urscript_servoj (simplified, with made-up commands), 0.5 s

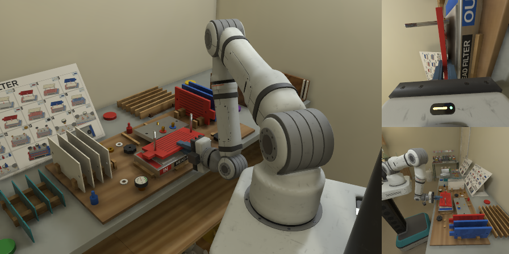R joints 52 71 135 -30 -105 77, 424 -295 72, 91 -39 -14, -13 6 -99, 9. Torso joints 589. Base. Camera 55 580 703, 31 -81 -50, -93 -36 1
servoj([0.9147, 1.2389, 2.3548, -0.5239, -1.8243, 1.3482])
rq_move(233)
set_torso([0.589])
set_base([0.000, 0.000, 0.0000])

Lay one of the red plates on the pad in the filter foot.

servoj([0.9143, 1.2381, 2.3551, -0.5214, -1.8210, 1.3483])
rq_move(198)
